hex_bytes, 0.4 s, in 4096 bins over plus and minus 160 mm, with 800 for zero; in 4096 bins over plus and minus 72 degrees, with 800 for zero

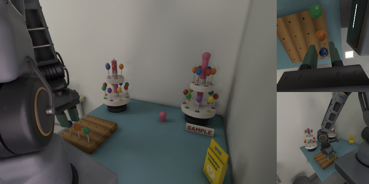R -252 282 444, 21 97 -11, -45 0 -89, 31. Base. Camera 385, 0 36 93, 100 1 0

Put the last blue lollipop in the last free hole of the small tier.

7E280787D800800800D38800800800
